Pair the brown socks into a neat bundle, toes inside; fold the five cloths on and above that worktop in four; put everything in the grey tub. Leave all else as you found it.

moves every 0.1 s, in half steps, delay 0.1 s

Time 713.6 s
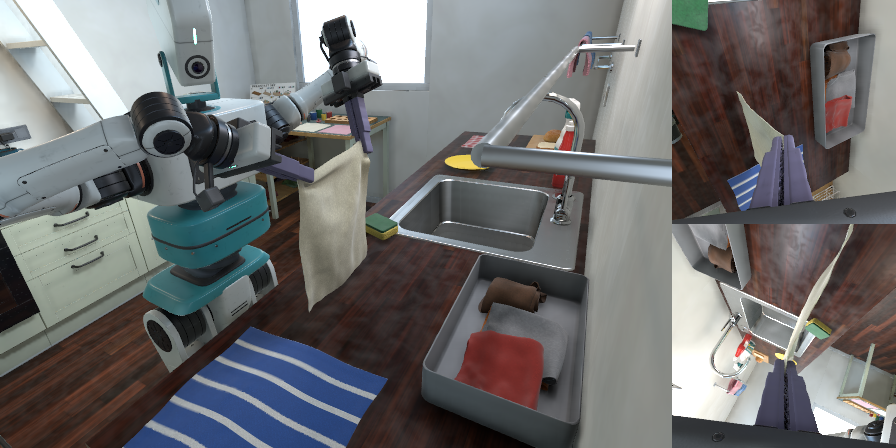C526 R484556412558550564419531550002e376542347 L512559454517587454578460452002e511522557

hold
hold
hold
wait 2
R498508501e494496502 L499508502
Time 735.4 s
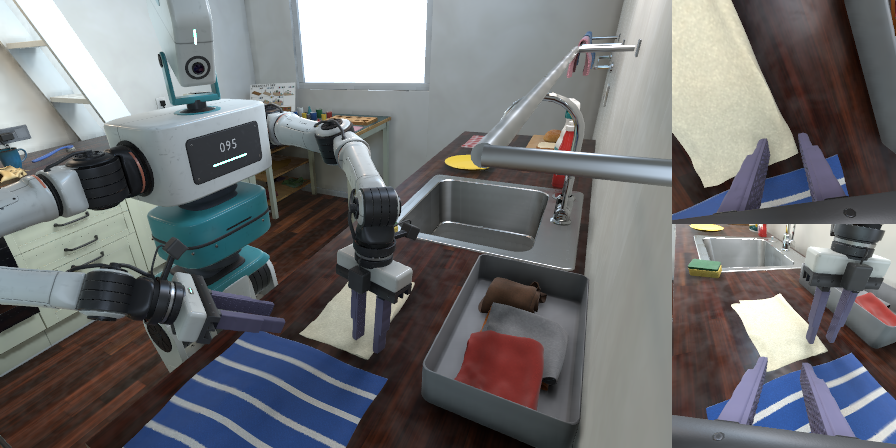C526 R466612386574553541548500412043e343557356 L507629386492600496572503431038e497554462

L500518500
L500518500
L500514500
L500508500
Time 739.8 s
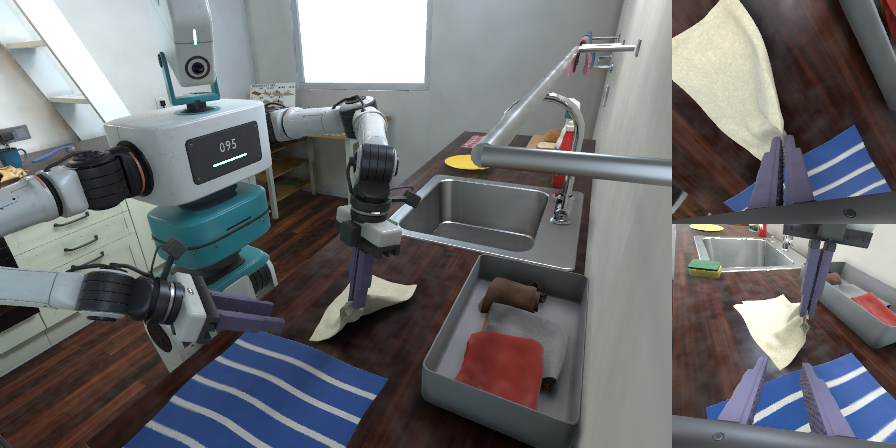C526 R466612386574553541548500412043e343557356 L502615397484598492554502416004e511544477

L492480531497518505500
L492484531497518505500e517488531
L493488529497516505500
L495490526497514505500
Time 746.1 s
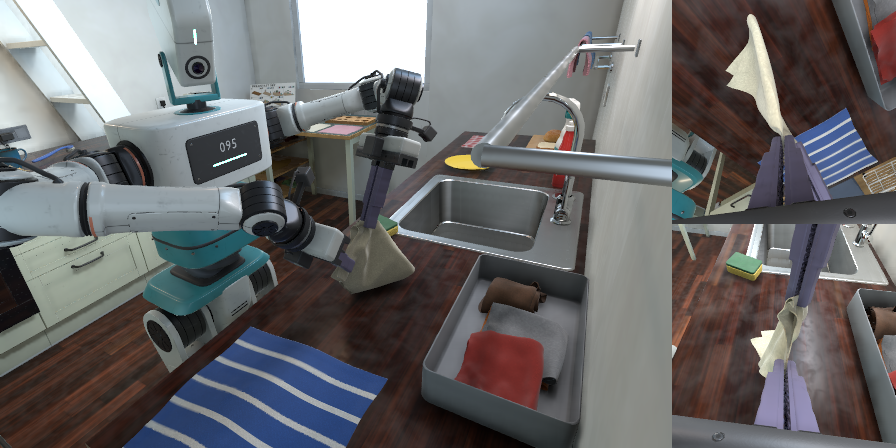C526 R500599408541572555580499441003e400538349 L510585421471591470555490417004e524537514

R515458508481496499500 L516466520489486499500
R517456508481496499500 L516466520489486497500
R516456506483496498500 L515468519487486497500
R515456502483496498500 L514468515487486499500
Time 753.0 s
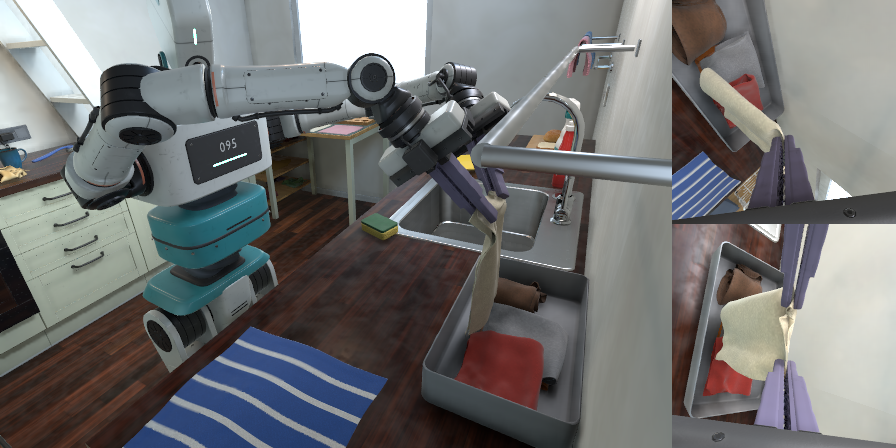C526 R554566380566575490566437460003e435517379 L564566399510561421565436459003e526543518

R512530492496500493500 L514534492498498492500
R512530490496500493500 L516532491498498492500
R518530489496500493500 L520528490497498490500
R521526486493500491500 L522526488495498491500e501510496
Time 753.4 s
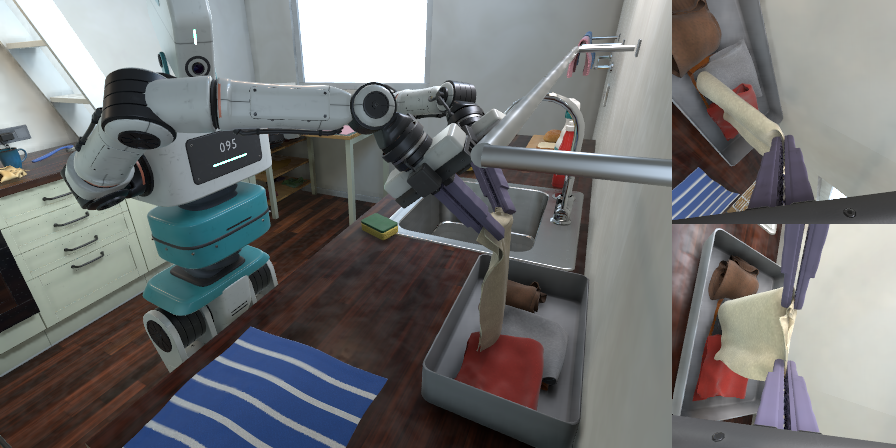C526 R557573378569571488563432462003e435518379 L567573397514559420562432461003e527546518

R522524483493500491500 L525526485495498491500
R525524485496500493500 L527524484497498490500
R524524483496500493500 L527522484497498490500
R524522483495500491500 L527522484495498491500
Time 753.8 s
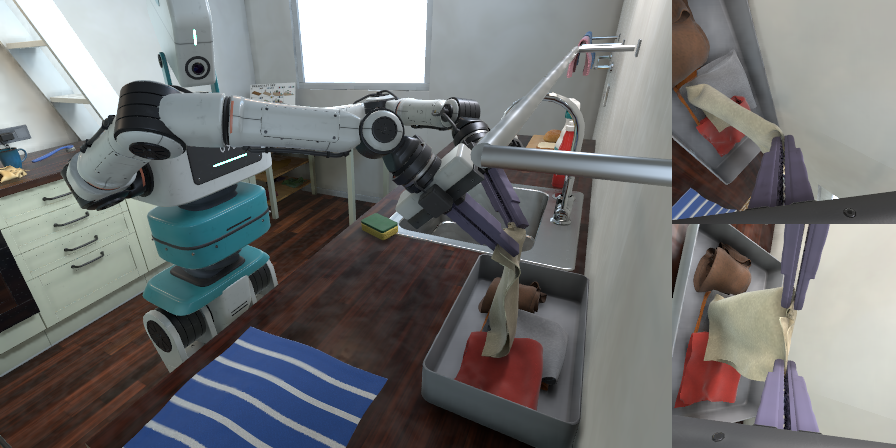C526 R562579375573567486559428464003e438522379 L572578394519555419557427463003e527549516

R523522485495500491500 L525522485495496491500
R523522485493500491500 L525524485495496491500
R525524485493500491500e512532497 L525522487497498490500
R525524485495500491500 L523522485497498490500
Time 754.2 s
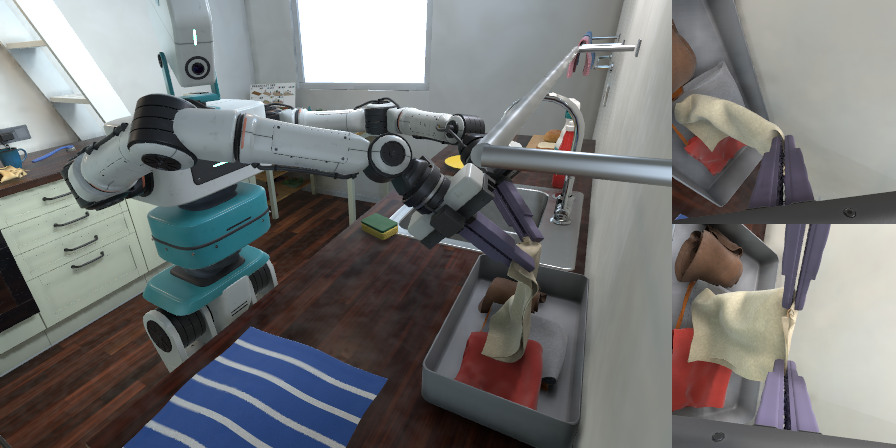C526 R567583372577561483554423467003e441527380 L578583390523551417553422467003e527553513

R522524483495500491500e512532497 L523522485495496491500
R521524486495500491500e514534498 L523524487495496491500
R523526487496500493500e518538503 L525526485498498492500
R525528485496500493500 L527528484498498492500
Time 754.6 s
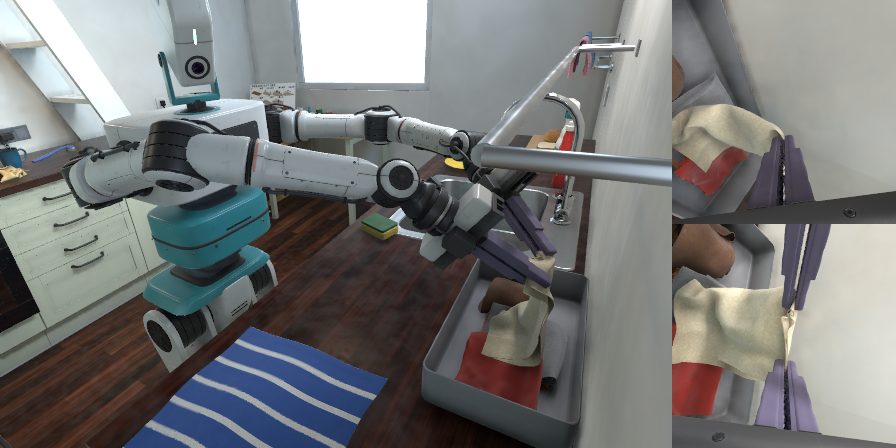C526 R572589369581556481550419470003e444534379 L583588387528547417548418469003e526557509

R524528483496500493500 L525526485498496492500
R521528486496500495500 L522526488498496492500
R516526491496500495500 L516526491498498492500
R509526495496500495500e508530500 L511526495
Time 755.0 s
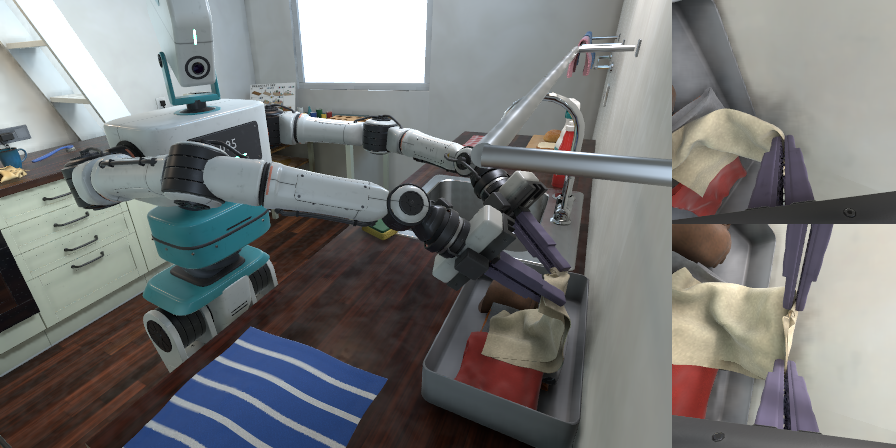C526 R577594366583553480547416472003e448543382 L587594384531545417545415471003e524562503

R496528501500500500500 L499526502500498500500
R483528507504500505500 L484528511502500506500
R475526515504500507500e488504480 L478526517503502510500
R473524516505500509500 L476526517505502509500
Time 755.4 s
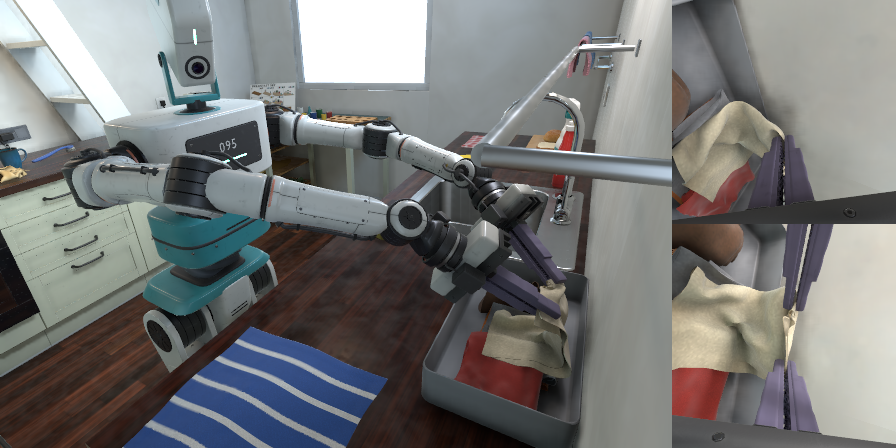C526 R576601367582553480547417472003e448546381 L586600385531546417546416471003e524565504

R477524513506500507500 L478524517504502507500
R478518512505500505500 L481518514504502507500
R482516511504500505500 L485516512
R488510508502500506500 L488512510503500503500
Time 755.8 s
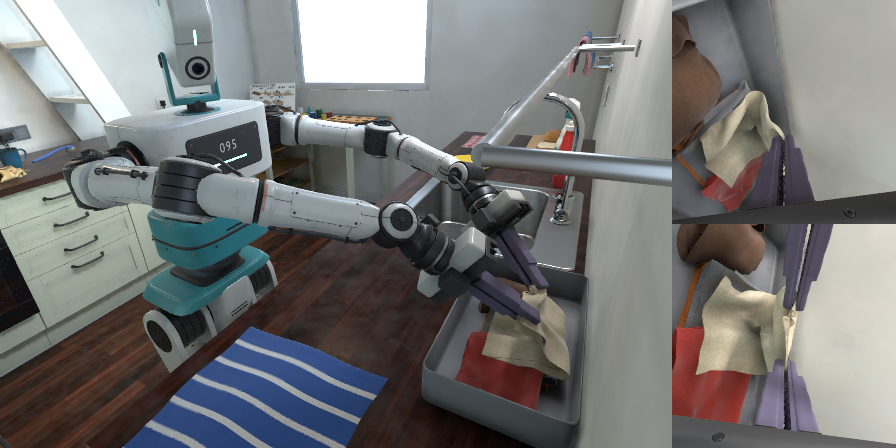C526 R571606370580558482551420468003e445546377 L581605388527550417550420468003e525566508

R493506504 L493506506501500504500
hold
hold
hold
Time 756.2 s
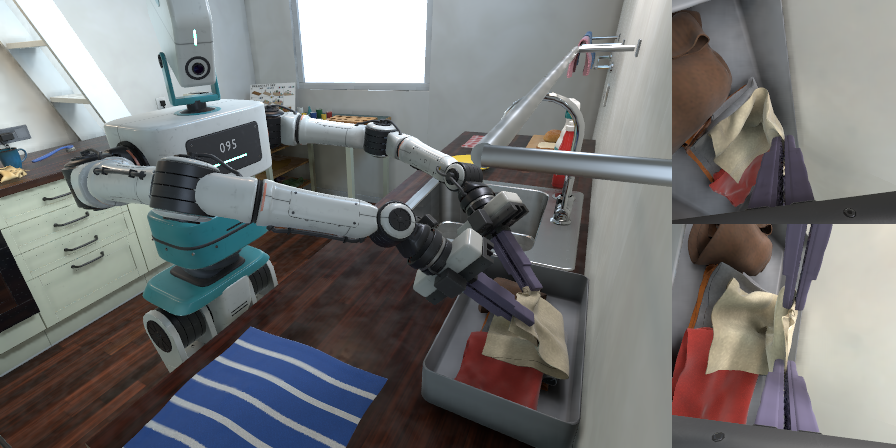C526 R569607370578560482553421468003e445546376 L580606389526550418552421468003e525566510

R497504503 L499506502502500501500
R495510505502500501500 L497512505505498503500
R493518506503500503500 L494518508507496504500
R491524507504500505500 L492522510508496506500
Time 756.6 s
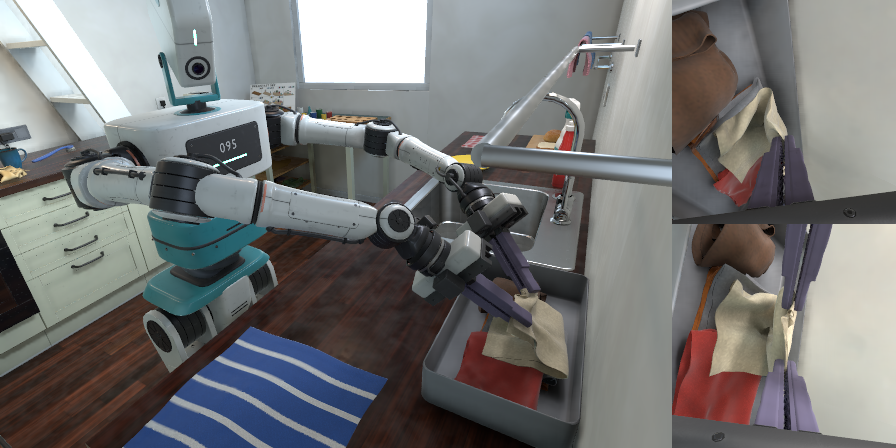C526 R569608371578560483553422467003e444546376 L579608390525553419553422466003e526565510

R492524508504500507500 L493524512508496508500
R492524508504500507500 L493526512510496508500
R492526508504500505500 L493526512510496508500
R491526507504500505500 L492526510510494506500
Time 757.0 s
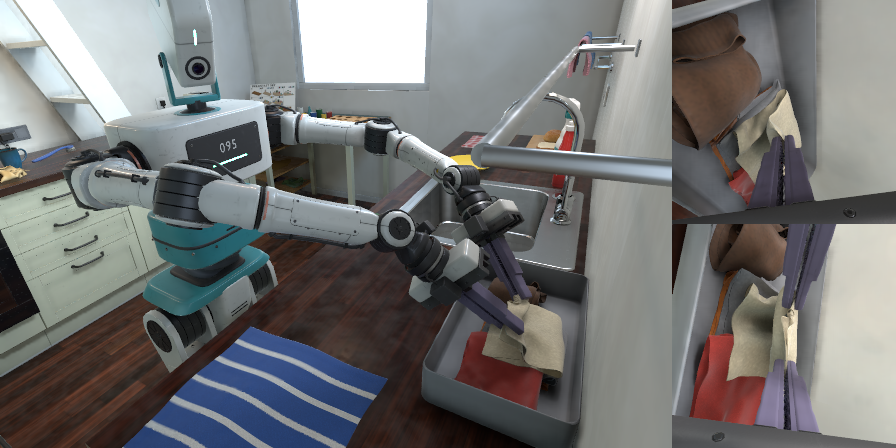C526 R567614373575565485557426465003e445548377 L577613392524559423559428463003e526564510

R493526506504500505500 L494528510512494505500
R493524506502500506500 L496526509512494505500
R493520504 L498520509509494504500
R494514502501500504500 L498514507507496502500
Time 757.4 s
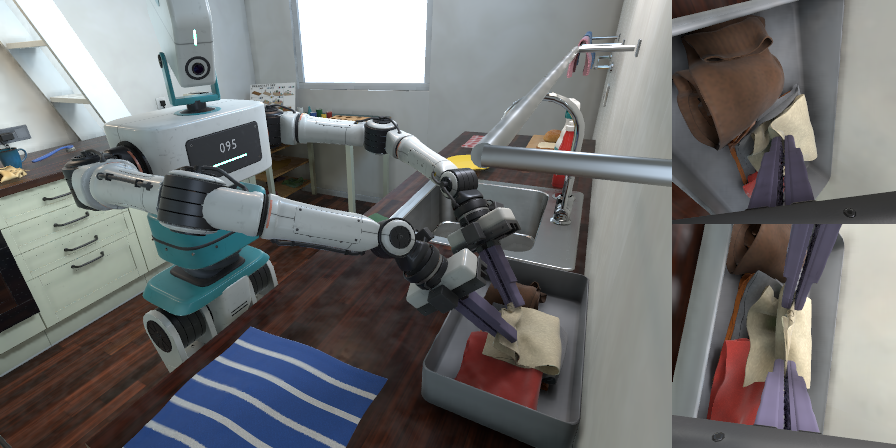C526 R566620375572568486560428464003e446551377 L576619394525566429563433460003e525563508

L499508504
hold
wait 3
R499498498500502500515 L502502501500498500515
hold
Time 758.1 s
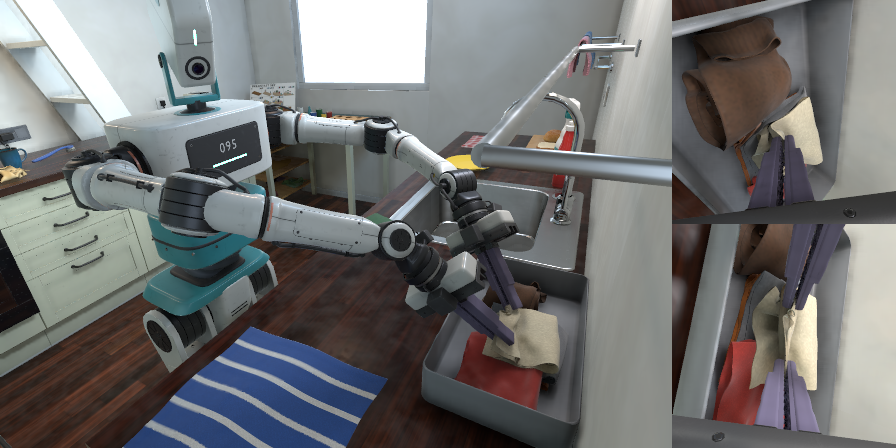C526 R565621375572569487561429464003e446552377 L575620394525567430564435459003e525563508

hold
hold
hold
hold
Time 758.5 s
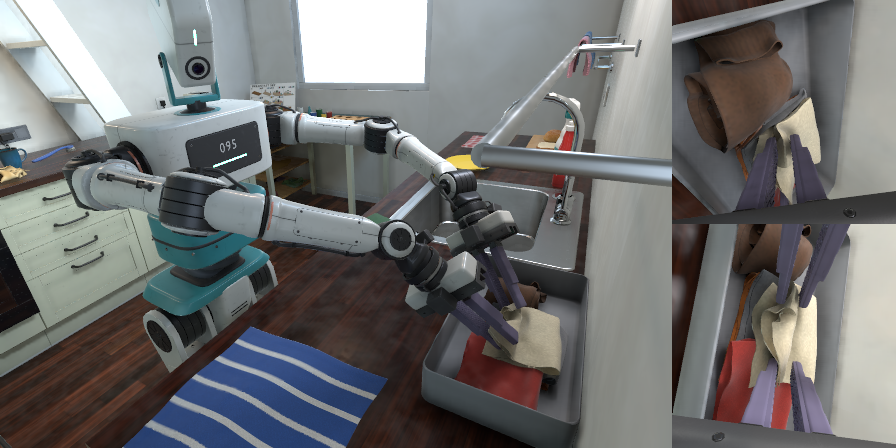C526 R565621375571569486561429463018e446552377 L576621395525568431564435460018e525563508

R498498501 L496496501
R492496502 L495492505
R487490506 L495488512
R481486507 L492484517
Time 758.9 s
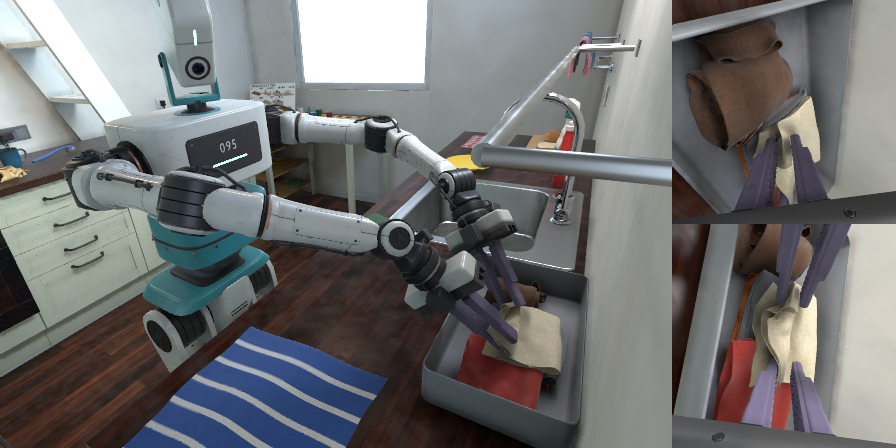C526 R564620375571569486561429463018e445551377 L575620395525567431564435460018e526562509

R479482508 L493478521
R479476506 L491474521
R480472503 L491474521e505474526
R482470503e485470490 L490472517
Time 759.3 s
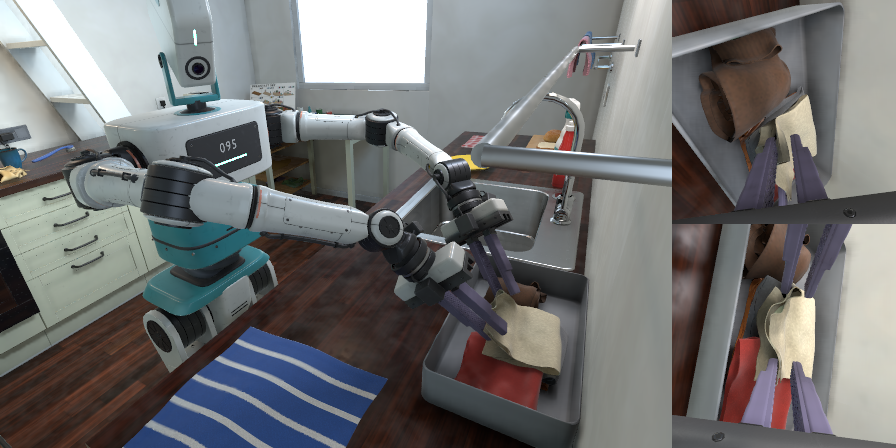C526 R560616377572568486560429463018e442546373 L574615399526567431564435460018e527559514

R483470505502500501503e485470492 L487470514502500501500
R481472505504500505500e485474492 L487470512505500505500
R480474503504500507500 L484472511507498504503
R482472501504500507500 L482472509507498504500
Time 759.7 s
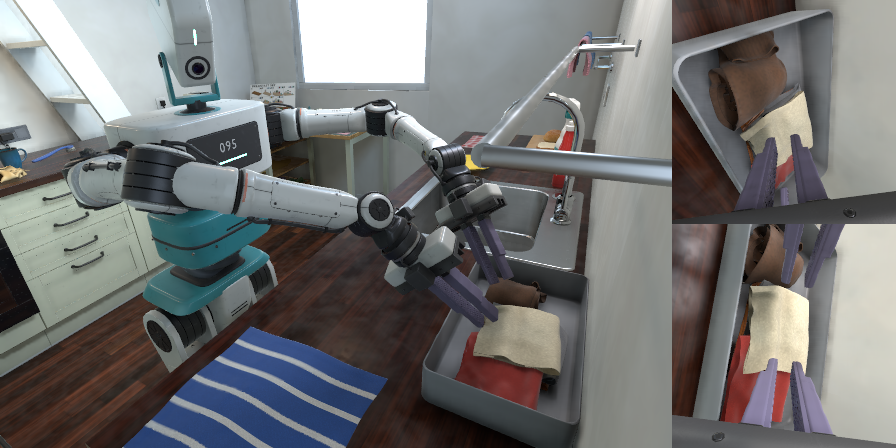C526 R556610377570570487562431462018e439539371 L571609403525569432565436459018e527553518

R478474502504500507500 L482474509507498504504
R480472501504500507500 L482472509507498504500
R482472503504500507503 L482472511507498504500
R480474501502500508500 L482472511505498505500
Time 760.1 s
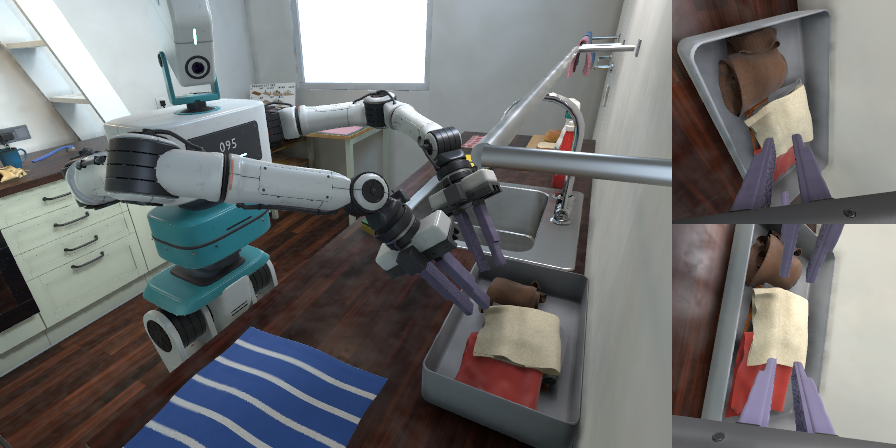C526 R552603378567574489565435460021e435535369 L567603405524573436568441457022e527548519

R481476499502500508500 L482474511505496505503
R483478498504502505500 L482476509505498503500
R487480497504502505500 L484480509505498503500
R489484499 L489484507505498503500
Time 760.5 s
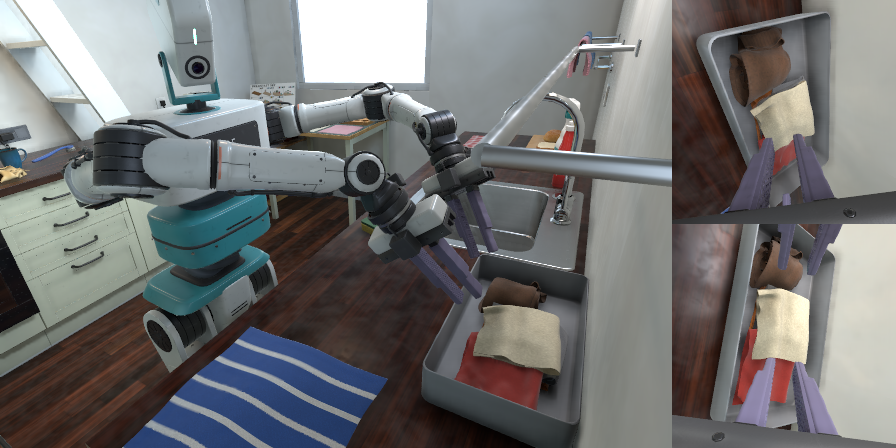C526 R547598378563577490568439459024e433532368 L563597407523577440570444456025e526543520

R494490500501500502503 L493490504
L496496501
hold
hold
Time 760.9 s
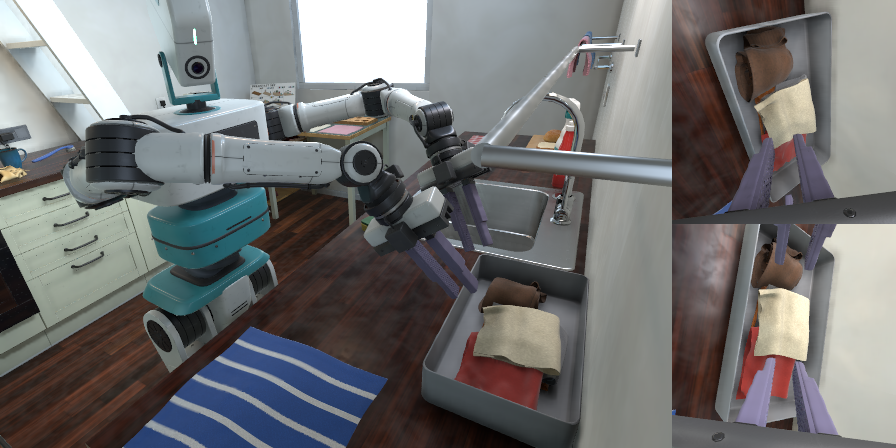C526 R546596377561578491569441458024e432531368 L561594408523578442571446455025e526541520

hold
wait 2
R482496497501500504500 L488498503502500501500
R464492491502500506500 L475496507507498502500
R446486484504500505500 L461492509509496502500
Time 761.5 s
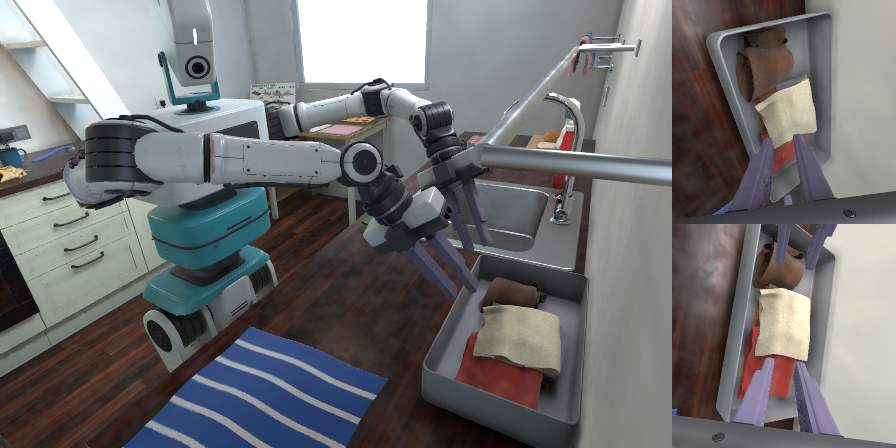C526 R545596377560579491570442458027e431531367 L560594409522579442572447455025e526541520

R432486479504502507500 L451492509509496504500
R421486478505502511500 L443494512512496505500
R415488478506500513500e439482473 L437494511514496506500
R412490474503500512500 L434496510514496506500
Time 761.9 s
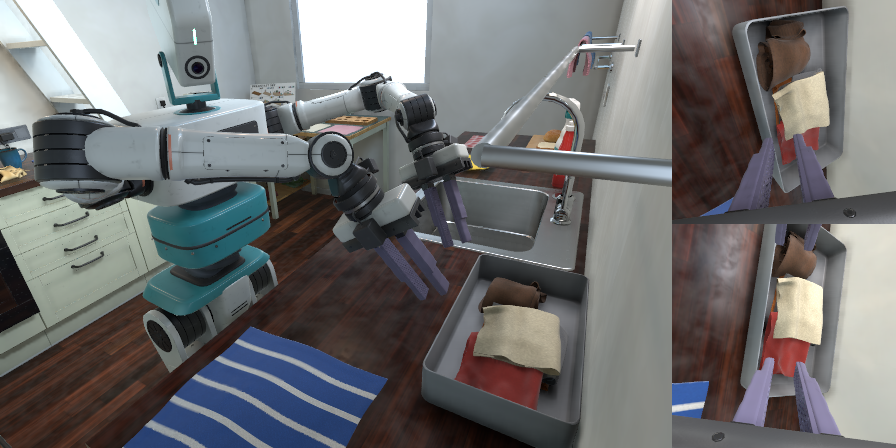C526 R530592373556583492572447455027e420527361 L550593411522583449574452453025e525537520

R412492474503502512500 L432498508514496505500
R413496476506502513500 L431500507514496505500
R411500477504502513500 L429502505512498507500
R410504475502502514500 L426504504512498507500
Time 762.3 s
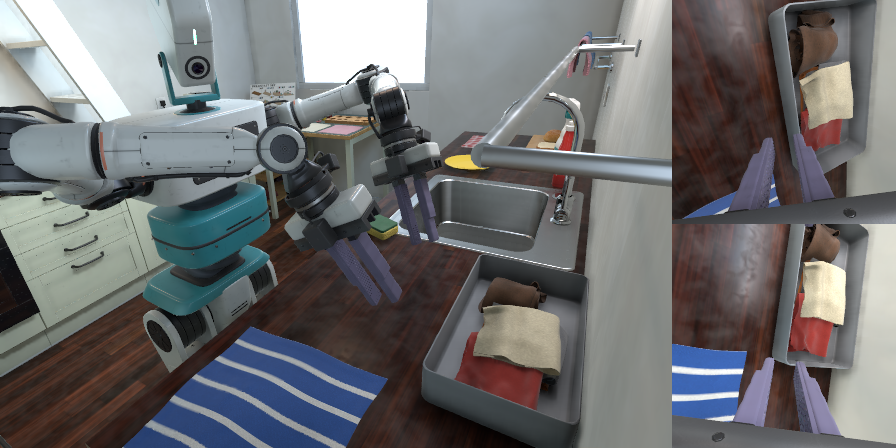C526 R511591367549587495576455453027e405525355 L535592412520589458578460451025e523531516

R410506475502502516500 L425506500512498507500
R410508473502502516500 L422508497512498507500e486480463
R410510473502502516500 L420510495512498507500e483480461
R410512475502502516500 L422512495512498505500e482486457
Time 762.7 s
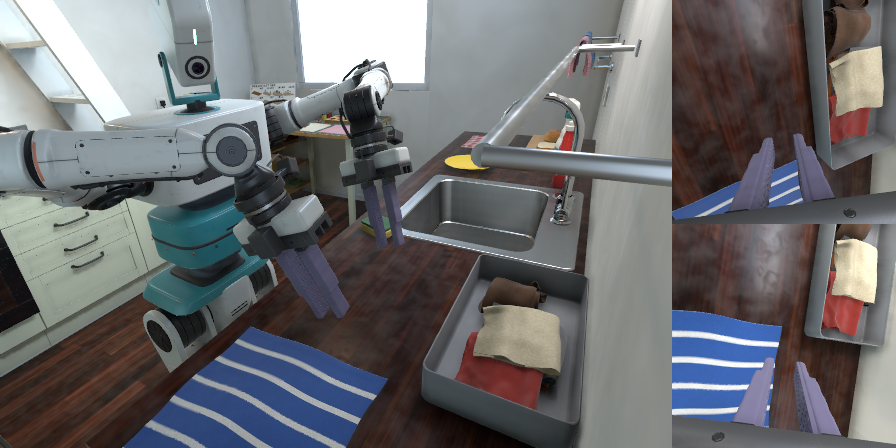C526 R491592362539592495579463452027e390527351 L518593412516593467580469449025e521528509

R410514475502502516500 L419514493510500508500e481490453
R410516475502502516500 L419516491510500508500
R411514477502502514500 L418516489512498507500
R411516479500502515500e445518503 L418516489512498507500
